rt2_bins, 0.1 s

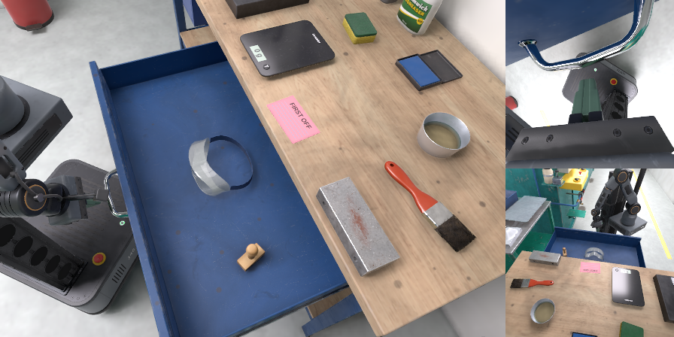R -29 -320 41, 45 -11 -88, -74 -60 -31, 0. Camera -217 -770 793, 49 15 -86, 38 -93 5

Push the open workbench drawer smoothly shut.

0 132 124 128 127 126 130 251
